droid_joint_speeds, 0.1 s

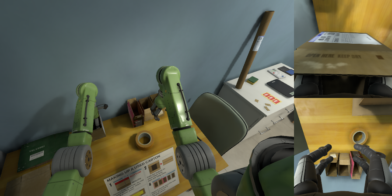R joints 1 -13 87 44 106 164 4, 505 -209 258, 0 0 -100, -17 98 0, 55, tips 19 -36 146, 18 36 146, -18 36 147, -18 -36 147. L joints -6 22 43 37 40 -134 64, 604 178 158, -5 16 -99, -98 -19 2, 106, tips 18 65 149, 18 -57 153, -18 -58 153, -18 64 151. Torso joints 739. Base. Camera 113 -20 836, 66 -17 -73, -25 -97 0

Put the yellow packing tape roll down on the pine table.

[0.00, -0.01, 0.01, 0.00, 0.00, 0.00, 0.00, 0.56, 0.000, 0.000, 0.000, 0.000, 0.000, 0.000, 0.000, 0.000, 0.000, 0.000, 0.000, 0.000, 0.04, 0.79, -1.10, -0.42, -0.63, 1.12, -0.57, 0.00, 0.000, 0.000, 0.000, 0.000, 0.000, 0.000, 0.000, 0.000, 0.000, 0.000, 0.000, 0.000, 0.000, 0.000, 0.000, 0.00]
